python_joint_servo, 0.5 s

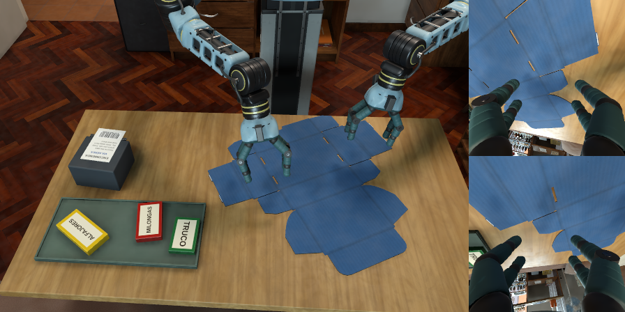R joints 73 25 -81 68 66 -61 -49, 656 -107 98, 41 18 -90, -9 98 16, 73, tips 19 -46 132, 19 44 132, -19 44 132, -19 -44 132. L joints 71 46 -81 98 72 -71 -39, 531 152 96, 21 -18 -96, 4 98 -17, 83, tips 19 50 132, 19 -49 132, -19 -49 132, -19 49 132. Torso joints 690. Base. Camera 1279 -147 802, -69 -4 -73, -3 100 -2
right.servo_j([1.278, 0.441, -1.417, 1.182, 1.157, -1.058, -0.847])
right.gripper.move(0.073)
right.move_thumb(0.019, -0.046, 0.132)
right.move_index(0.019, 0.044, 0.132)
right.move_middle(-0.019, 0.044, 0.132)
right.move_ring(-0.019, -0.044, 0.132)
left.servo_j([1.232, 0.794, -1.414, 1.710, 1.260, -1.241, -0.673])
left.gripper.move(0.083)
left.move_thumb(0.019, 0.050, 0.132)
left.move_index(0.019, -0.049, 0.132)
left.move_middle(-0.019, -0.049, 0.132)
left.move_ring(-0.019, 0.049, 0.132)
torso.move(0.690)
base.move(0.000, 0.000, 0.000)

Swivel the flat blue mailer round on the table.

right.servo_j([1.174, 0.236, -1.395, 0.771, 1.146, -0.800, -1.047])
right.gripper.move(0.081)
right.move_thumb(0.019, -0.048, 0.131)
right.move_index(0.019, 0.049, 0.131)
right.move_middle(-0.019, 0.049, 0.131)
right.move_ring(-0.019, -0.049, 0.131)
left.servo_j([1.123, 0.732, -1.443, 1.550, 1.177, -1.063, -0.742])
left.gripper.move(0.080)
left.move_thumb(0.019, 0.049, 0.131)
left.move_index(0.019, -0.048, 0.131)
left.move_middle(-0.019, -0.048, 0.131)
left.move_ring(-0.019, 0.049, 0.131)
